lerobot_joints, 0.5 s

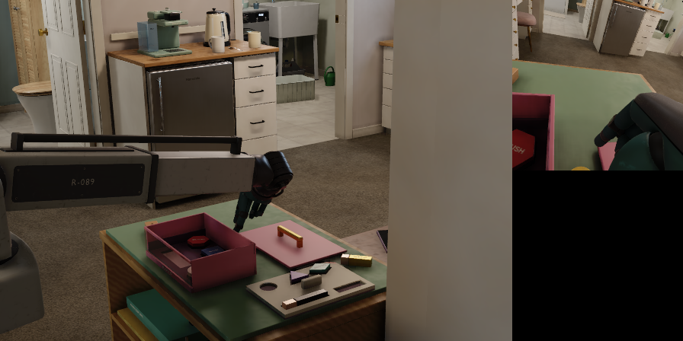R joints -1 78 247 46 -70 -53, 764 162 878, -28 28 -92, 66 75 3, 25, tips 15 17 122, 15 80 123, 6 36 86, -8 31 78, -18 32 70. Torso joints 704. Base. Camera -325 -1131 1554, 64 71 -30, 74 -67 -3
{"j1.pos": -1.3, "j2.pos": 77.6, "j3.pos": 246.6, "j4.pos": 45.5, "j5.pos": -70.3, "j6.pos": -53.2, "grip.pos": 27, "thumb_x.pos": 15.1, "thumb_y.pos": 17.4, "thumb_z.pos": 121.6, "index_x.pos": 15.4, "index_y.pos": 79.5, "index_z.pos": 123.2, "middle_x.pos": 5.9, "middle_y.pos": 35.9, "middle_z.pos": 86.2, "ring_x.pos": -8.4, "ring_y.pos": 31.1, "ring_z.pos": 77.6, "little_x.pos": -18.2, "little_y.pos": 31.8, "little_z.pos": 69.7, "t1.pos": 703.7, "forward.pos": 0.0, "left.pos": 0.0, "turn_left.pos": 0.0}

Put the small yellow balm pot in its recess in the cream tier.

{"j1.pos": -1.5, "j2.pos": 75.0, "j3.pos": 254.6, "j4.pos": 46.1, "j5.pos": -68.7, "j6.pos": -55.4, "grip.pos": 22, "thumb_x.pos": 15.2, "thumb_y.pos": 21.2, "thumb_z.pos": 121.5, "index_x.pos": 15.5, "index_y.pos": 70.0, "index_z.pos": 122.9, "middle_x.pos": 6.5, "middle_y.pos": 35.7, "middle_z.pos": 85.6, "ring_x.pos": -8.5, "ring_y.pos": 30.9, "ring_z.pos": 76.8, "little_x.pos": -17.2, "little_y.pos": 32.1, "little_z.pos": 69.8, "t1.pos": 703.8, "forward.pos": -0.2, "left.pos": -0.1, "turn_left.pos": 0.0}
